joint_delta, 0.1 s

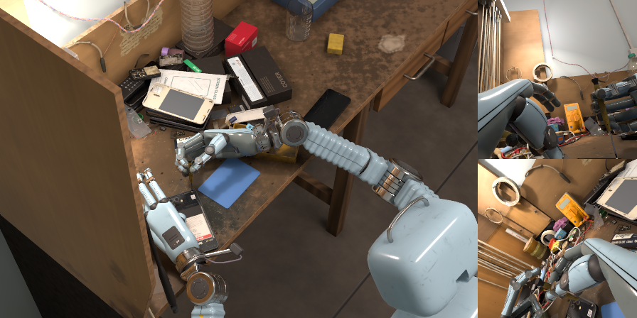R joints 79 46 -18 83 88 -47 72, 783 -2 858, -21 98 -1, 94 20 -26, 5, tips 18 76 127, 24 94 124, 7 100 128, -11 108 123, -28 111 106. L joints 63 51 -22 109 0 -35 81, 790 80 822, 59 -55 -59, -73 -6 -68, 108, tips 15 -30 126, 25 -155 128, 6 -155 127, -9 -63 72, -21 -61 62. Torso joints 70. Camera 79 683 2145, 39 -47 -79, -77 -64 0

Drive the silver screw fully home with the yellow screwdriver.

R467527463633236554800495t501507498i499492497m501500500r500500500l500499500 L499498500498497501500500t499502500r500500500l501500500
